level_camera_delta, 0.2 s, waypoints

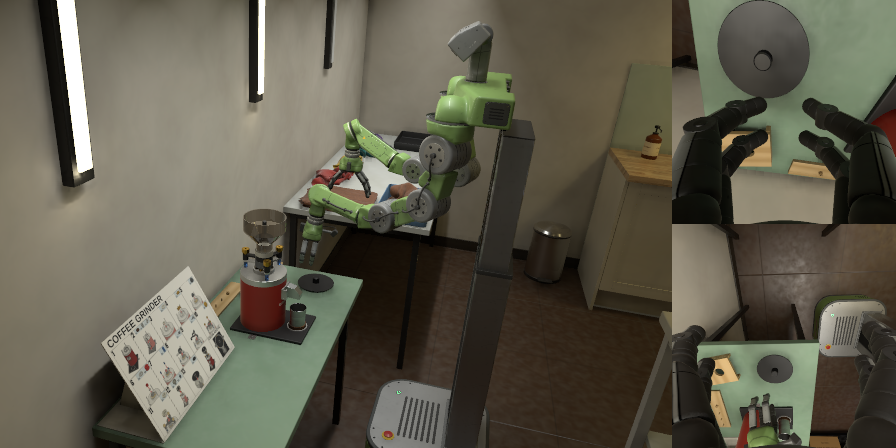R 105 791 2165, 0 100 0, 97 0 -26, 126, tips 18 -81 143, 18 81 143, -18 81 143, -18 -81 143. L -45 962 1883, -14 99 0, -7 -1 -100, 33, tips 19 25 146, 18 -24 146, -18 -24 146, -18 24 146. Base. Camera 1811, 3 40 92, 100 -7 0

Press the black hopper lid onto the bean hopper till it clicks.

R500500500500500500500t500500500i500500500m500500500r500500500 L515550521501502500499i500500500m500500500r500500500 B500500500
